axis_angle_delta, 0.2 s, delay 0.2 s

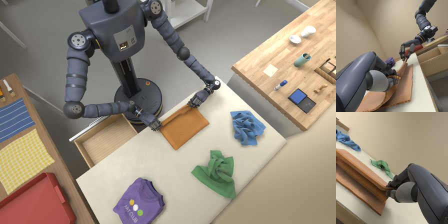R 565 -118 853, 64 21 -74, 71 20 68, 0, tips 15 40 126, 22 54 127, 3 49 125, -13 47 122, -28 49 109. L 570 140 852, -6 -77 -63, -12 63 -76, 0, tips 15 -42 124, 23 -52 126, 1 -50 126, -13 -47 121, -27 -49 109. Base. Camera 831 -289 1839, -29 26 -92, 63 77 2

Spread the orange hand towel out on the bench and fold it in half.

right position: 1.0 -0.2 3.0; rotation: 0.19 0.78 0.59 5.1; thumb: 0.5 4.0 -2.2; index: -0.4 -2.6 -1.2; middle: 0.2 -1.0 -0.5; little: 0.0 0.0 0.0
left position: 1.0 -0.1 3.0; rotation: -0.22 0.72 0.66 14.8; thumb: 0.5 -3.5 -1.9; index: -0.4 2.4 -1.1; middle: 0.3 1.1 -0.6; ring: 0.0 0.0 0.0; little: 0.0 0.0 0.0
base: 0.0 0.0 0.0
